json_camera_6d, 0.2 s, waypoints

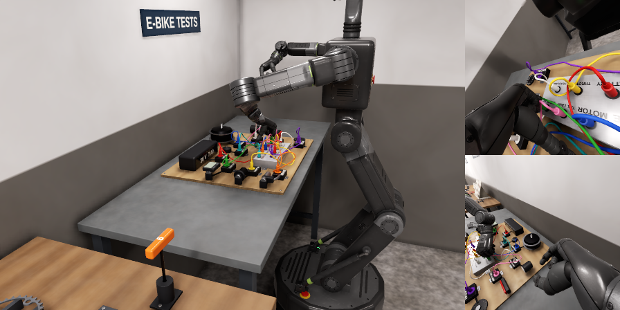R 197 -409 1945, 10 96 -24, -99 7 -14, 12, tips 15 28 124, 15 66 125, 6 43 74, -10 40 66, -21 39 59. L 169 -68 1698, 1 86 51, -91 22 -35, 57, tips 38 31 112, 21 -42 64, 6 -40 65, -10 -37 59, -21 -37 54. Base. Camera 1421, -2 -94 -35
{"right": {"position": [0.197, -0.409, 1.945], "rotation": [0.116, -0.255, -0.960, -0.988, 0.071, -0.138], "gripper": 0.012, "thumb": [0.015, 0.028, 0.124], "index": [0.015, 0.066, 0.125], "middle": [0.006, 0.043, 0.074], "ring": [-0.010, 0.040, 0.066], "little": [-0.021, 0.039, 0.059]}, "left": {"position": [0.169, -0.068, 1.698], "rotation": [0.417, 0.463, -0.782, -0.909, 0.220, -0.354], "gripper": 0.057, "thumb": [0.038, 0.031, 0.112], "index": [0.021, -0.042, 0.064], "middle": [0.006, -0.040, 0.065], "ring": [-0.010, -0.037, 0.059], "little": [-0.021, -0.037, 0.054]}, "base": [0.000, 0.000, 0.000]}

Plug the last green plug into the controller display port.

{"right": {"position": [0.197, -0.409, 1.945], "rotation": [0.118, -0.252, -0.960, -0.988, 0.068, -0.139], "gripper": 0.012, "thumb": [0.015, 0.027, 0.124], "index": [0.015, 0.067, 0.125], "middle": [0.006, 0.043, 0.074], "ring": [-0.010, 0.040, 0.066], "little": [-0.021, 0.040, 0.059]}, "left": {"position": [0.169, -0.059, 1.701], "rotation": [0.420, 0.461, -0.782, -0.908, 0.218, -0.359], "gripper": 0.057, "thumb": [0.038, 0.031, 0.112], "index": [0.022, -0.044, 0.063], "middle": [0.006, -0.041, 0.062], "ring": [-0.010, -0.037, 0.059], "little": [-0.021, -0.038, 0.055]}, "base": [0.000, 0.000, 0.000]}
